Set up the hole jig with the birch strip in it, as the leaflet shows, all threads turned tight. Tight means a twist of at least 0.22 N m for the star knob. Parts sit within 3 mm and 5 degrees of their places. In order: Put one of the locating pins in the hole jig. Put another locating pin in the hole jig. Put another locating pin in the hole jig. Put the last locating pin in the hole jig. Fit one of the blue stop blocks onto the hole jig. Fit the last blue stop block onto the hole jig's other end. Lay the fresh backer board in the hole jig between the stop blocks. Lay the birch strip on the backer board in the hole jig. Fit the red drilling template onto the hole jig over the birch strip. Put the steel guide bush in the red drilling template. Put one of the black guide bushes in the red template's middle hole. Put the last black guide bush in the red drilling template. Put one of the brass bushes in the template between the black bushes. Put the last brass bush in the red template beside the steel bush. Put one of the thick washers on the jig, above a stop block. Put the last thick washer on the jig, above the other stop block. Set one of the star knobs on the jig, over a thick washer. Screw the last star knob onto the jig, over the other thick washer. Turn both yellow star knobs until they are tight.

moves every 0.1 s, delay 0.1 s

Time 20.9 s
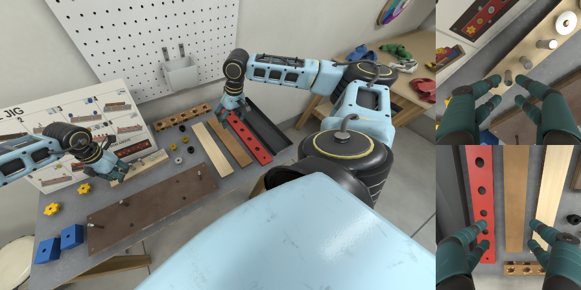C555 R515615360500600500414500449063t519460631i519540631m481540631r481461631e585556328 L412630307500600500598500483018t519517631i519483631m481482631r481517631e398544237

Lt500495500i500505500r500496500
Lt500495500i500505500m500504500r500496500
Lt500499500i500500501m500504501r500496501
Lt500501500i500499500r500496501
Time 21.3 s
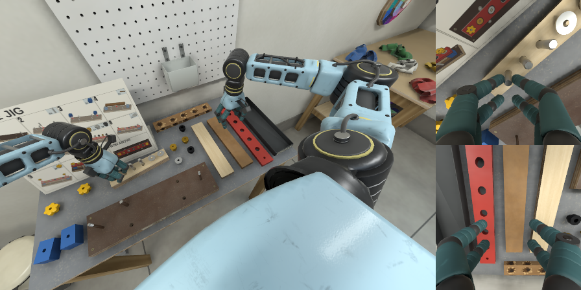C555 R515615360500600500414500449063t519460631i519540631m481540631r481461631e585556328 L412630307500600500598500483009t519512631i519487631m481486631r481513631e398544237

Li500500499m500504500r500496500
Lm500505500r500494500
Lm500506500r500494500
Lm500505500
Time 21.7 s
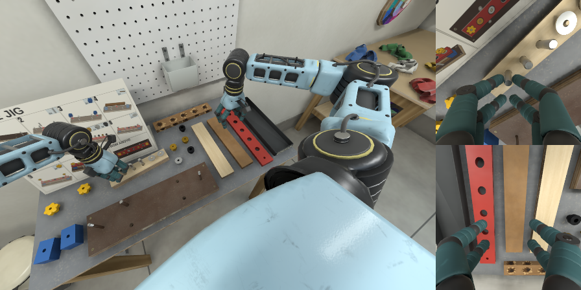C555 R515615360500600500414500449063t519460631i519540631m481540631r481461631e585556328 L412630307500600500598500483011t519513631i519486631m481490631r481508631e398544237

Lt500495498i500506498m500505497r500495497
Lt500488495i500516494m500514492r500485492
Lt500483492i500524488m500523486r500477486
Lt500483492i500525487m500524486r500476485
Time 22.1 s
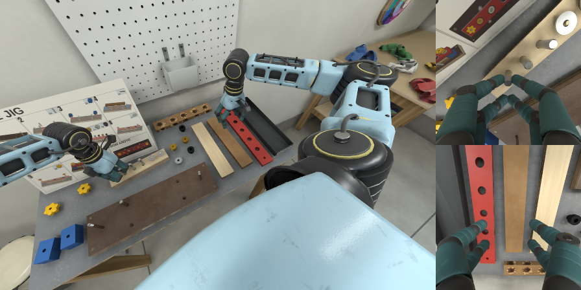C555 R515615360500600500414500449063t519460631i519540631m481540631r481461631e585556328 L412630307500600500598500483007t519511631i519487631m481493631r481505631e398544237

Lm500523486
Lt500485493i500525487
Lt500487494i500522489m500519489r500480488
Lt500492497i500514494m500512494r500487493
Lt500494498i500512495m500510495r500490495
hold
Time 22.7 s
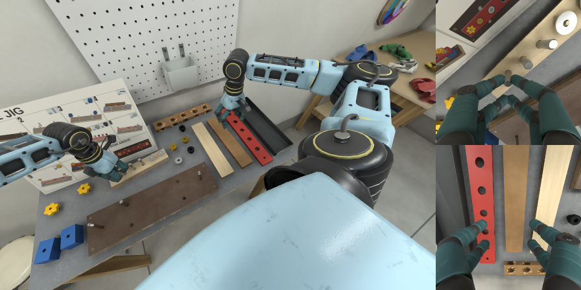C555 R515615360500600500414500449063t519460631i519540631m481540631r481461631e585556328 L412630307500600500598500483006t519510630i519488631m481494630r481505631e398544237

hold
L500490499
L500479498
L501463496
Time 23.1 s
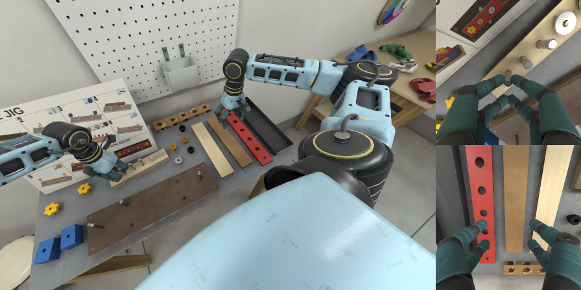C555 R515615360500600500414500449063t519460631i519540631m481540631r481461631e585556328 L412629307500600500598500483007t519511631i519488631m481494630r481505631e398544237

L503452491
L509452479t500492497i500513495m500512495r500488494
L515459465t500490496i500516493m500514493r500486492
L521473450t500488495i500518492m500517491r500483491e488474464
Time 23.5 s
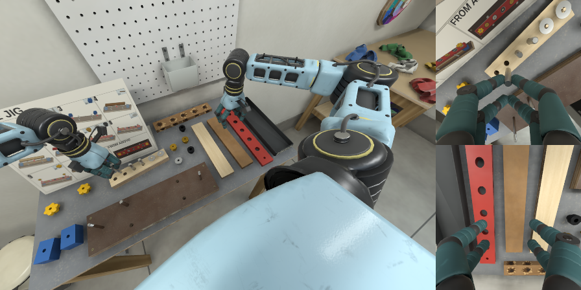C555 R515615360500600500414500449063t519460631i519540631m481540631r481461631e585556327 L413616304500600501598500483007t519511631i519488631m481494631r481505631e397537233

L525486440t500487494i500521490m500519490r500481489
L528495434499500500500t500486493i500523488m500521488r500479487
L530500433t500484492i500525486m500523486r500477485
L530503432
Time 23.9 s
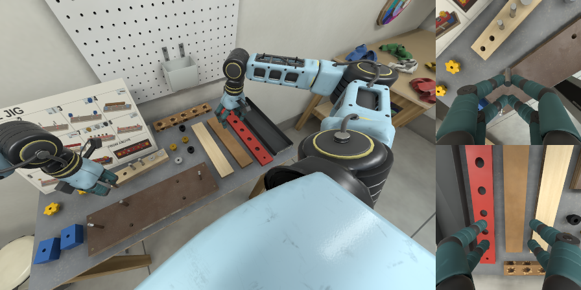C555 R515614360500600500414500449063t519460631i519540631m481540631r481461631e585556328 L421611286499600501598501483006t519510630i519488631m481494630r481504630e392530221

L529507435r500477486
L524517444t500485493e494501475
L519526457
L512531473
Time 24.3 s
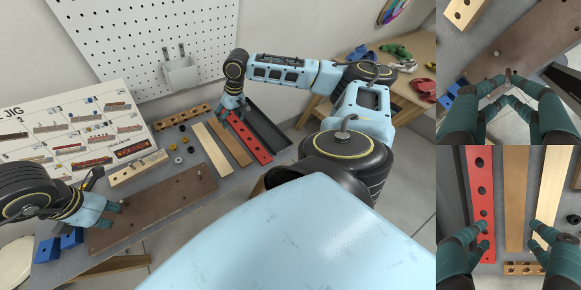C555 R515614360500600500414500449063t519460631i519540631m481540631r481461631e584556328 L429614268499600501598501483005t519510630i519488631m481494630r481504630e389528210

L506529486
L503520494
hold
hold
